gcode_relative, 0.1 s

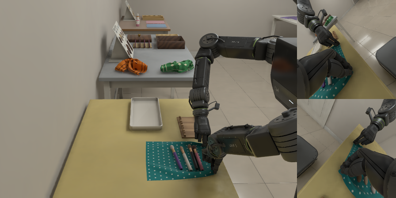R 374 -83 13, -1 0 -100, -1 100 0, 0, tips 13 32 105, 20 39 105, 6 39 106, -8 34 48, -18 34 43. L 371 84 14, -1 0 -100, -1 100 0, 0, tips 13 -31 106, 19 -40 105, 7 -40 106, -8 -34 48, -18 -34 43. Base. Camera 635 969 663, -3 -92 -39, -100 3 1

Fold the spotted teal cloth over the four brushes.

T1 G91 G1 X1.4 Y-1.1 Z4.9 A0.0 B0.9 C-0.2 S0.0
T1 M100 (index) 0.3 1.2 0.4
T1 M100 (middle) -0.2 1.3 0.7
T2 G91 G1 X1.8 Y0.8 Z5.1 A0.2 B1.0 C0.0 S0.3
T2 M100 (thumb) 0.1 1.0 0.5
T2 M100 (index) 0.2 -1.1 0.0
